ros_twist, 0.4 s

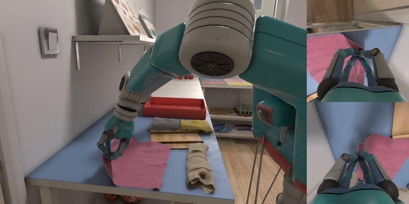R 588 -102 126, 38 -1 -92, -62 74 -26, 0, tips 0 -4 123, 8 0 126, 0 8 127, -6 0 125. L 599 111 75, 36 -1 -93, 69 67 26, 3, tips 0 7 119, 8 0 120, 0 -9 120, -8 0 120. Base. Camera 405 646 371, 12 -96 -24, -99 -13 0

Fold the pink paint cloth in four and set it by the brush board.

right_twist: {linear: {x: -0.053, y: 0.004, z: -0.014}, angular: {x: 0.01, y: 0.03, z: 0.00}}
right_gripper: {position: 0.000}
right_thumb: {thumb_x: 0.000, thumb_y: 0.000, thumb_z: 0.000}
right_index: {index_x: 0.000, index_y: 0.000, index_z: 0.000}
right_middle: {middle_x: 0.000, middle_y: 0.000, middle_z: 0.000}
right_ring: {ring_x: 0.000, ring_y: 0.000, ring_z: 0.000}
left_twist: {linear: {x: -0.030, y: 0.003, z: -0.009}, angular: {x: 0.01, y: 0.03, z: 0.00}}
left_gripper: {position: 0.000}
left_thumb: {thumb_x: 0.000, thumb_y: 0.000, thumb_z: 0.000}
left_index: {index_x: 0.000, index_y: 0.000, index_z: 0.000}
left_middle: {middle_x: 0.000, middle_y: 0.000, middle_z: 0.000}
left_ring: {ring_x: 0.000, ring_y: 0.000, ring_z: 0.000}
cmd_vel: {linear: {x: 0.000, y: 0.000}, angular: {z: 0.000}}
